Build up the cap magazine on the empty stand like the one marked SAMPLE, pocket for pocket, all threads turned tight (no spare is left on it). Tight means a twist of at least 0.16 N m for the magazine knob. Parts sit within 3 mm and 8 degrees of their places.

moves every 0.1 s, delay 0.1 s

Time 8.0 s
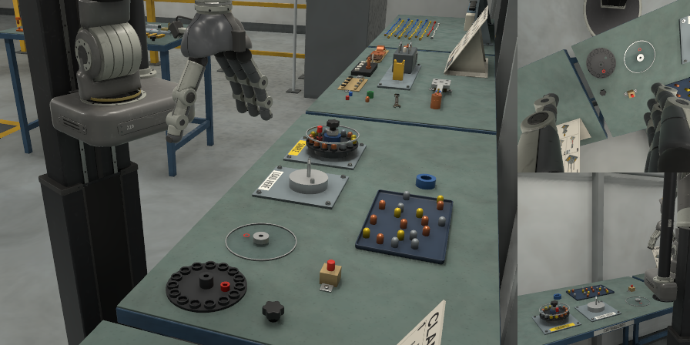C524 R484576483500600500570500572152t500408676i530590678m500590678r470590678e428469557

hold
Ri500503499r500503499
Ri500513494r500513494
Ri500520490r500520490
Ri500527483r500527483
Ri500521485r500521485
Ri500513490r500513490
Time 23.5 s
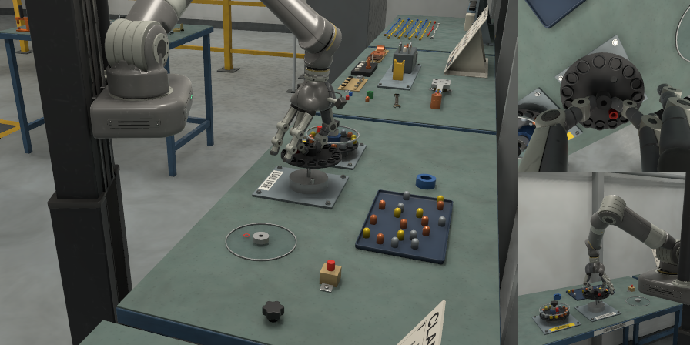C524 R535634598495600497418494443020t500477675i530599675m500520677r470595676e471516653

R497503502500498500500
R498502502500498500500
R499503501
R500504500
R500506499
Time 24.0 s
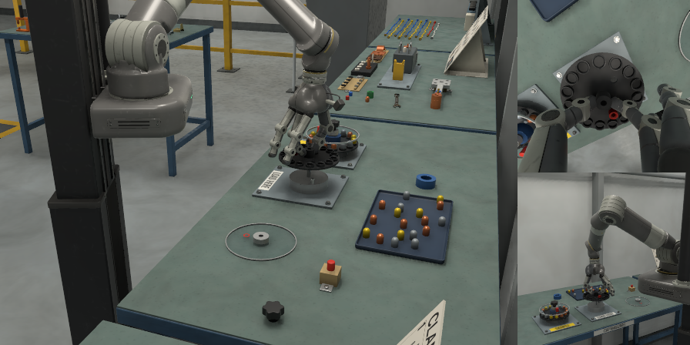C524 R534636599495600497420494440020t500477675i530599675m500520677r470595676e470516653

R500507500
R500510500
R500513500
R500515500e505513505
R499516500
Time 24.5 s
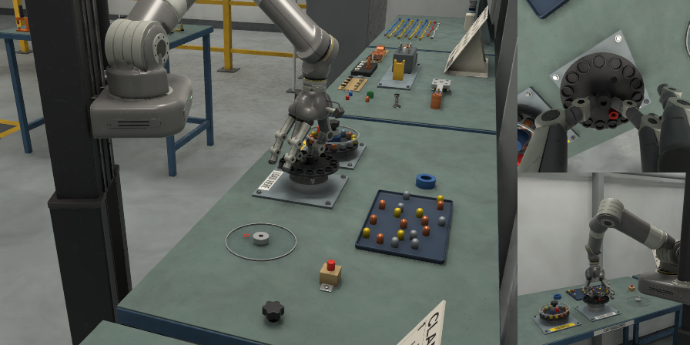C524 R534641599495600497420494440020t500477675i530599675m500520677r470595676e472519654

R499514499
R500510500
R500506500
R500503500
R499502500
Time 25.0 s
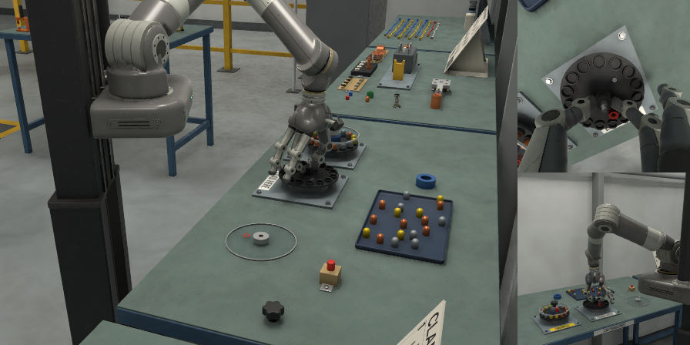C524 R534648599495600497420494441020t500477675i530599675m500520677r470595676e475525655

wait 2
R500500500t500514495i500499500m500478491
Rt500505499m500492498
Rt500499500i500501500m500501500
Rt500498500i500501500m500502500
Rt500497500m500503500
Rt500496500m500503500
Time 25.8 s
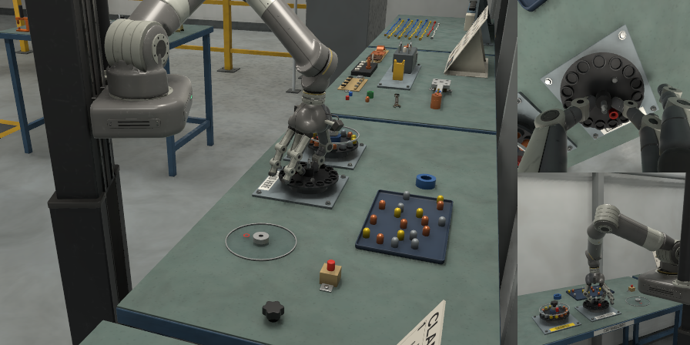C524 R534649599496600497420495441025t500475675i530599675m500523678r470595676e475525655

Rt500493500i500512492m500506500r500514492
Rt500492500i500519488r500520489
Rt500492501i500519487r500520488
Rt500493501i500513490r500516489
R500499500r500511492
R500491500i500505496r500507494
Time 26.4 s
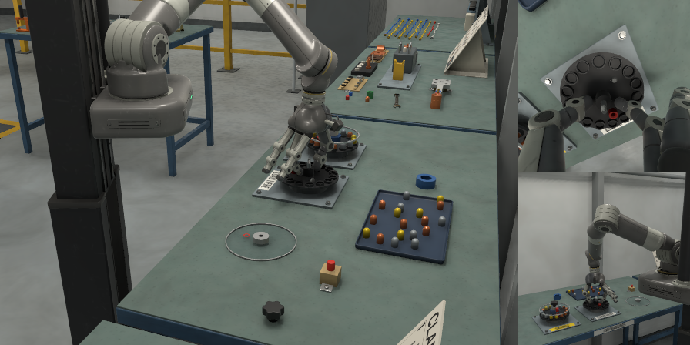C524 R534649599496600497420495441038t500468675i530618663m500529678r470617663e475525655

R501481498500498500500t500500501
R506475494500493500500t500503500i500505496r500503498
R511477491500488500500i500504496r500505496
R515488488500484500500t500503500r500503497
R516498487500482500500r500501499
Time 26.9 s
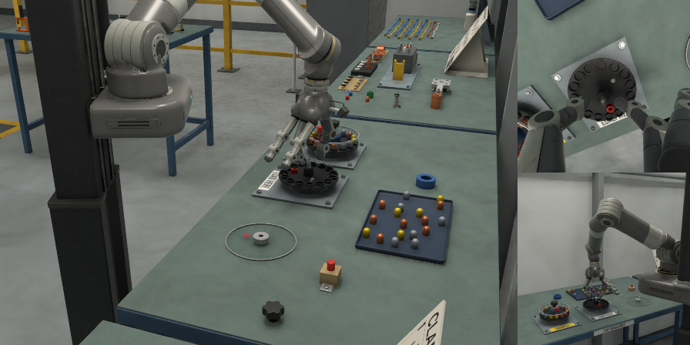C524 R537639597496600497426495432040t500466676i530623659m500529678r470624658e474517652

R517501487500482500500
R517502487500482500500
R516502487500482500500
R516501487500482500500
R516501487500482499500
